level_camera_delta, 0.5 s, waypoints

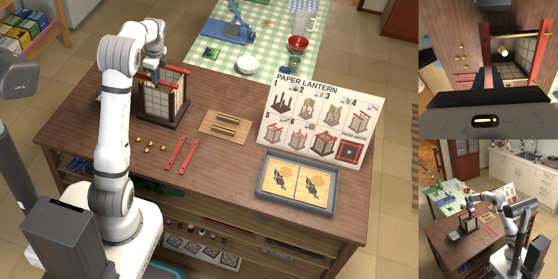R -136 1047 1172, 0 100 0, 33 0 95, 17. Base. Camera 1282, 5 76 64, 100 -6 0

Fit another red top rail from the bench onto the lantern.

R500513500500501500483 B500500500
